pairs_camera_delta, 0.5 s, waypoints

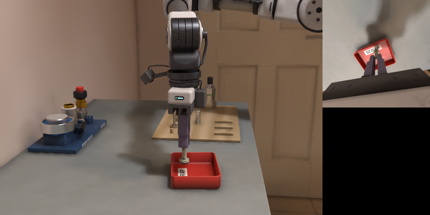R 49 71 824, 1 97 25, 22 -25 94, 8. Base. Camera 360, -2 -97 -26

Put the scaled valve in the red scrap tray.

position x=+0 y=+24 z=+6 rotation rx=+0.0 ry=+0.0 rz=+0.0 grip=+16
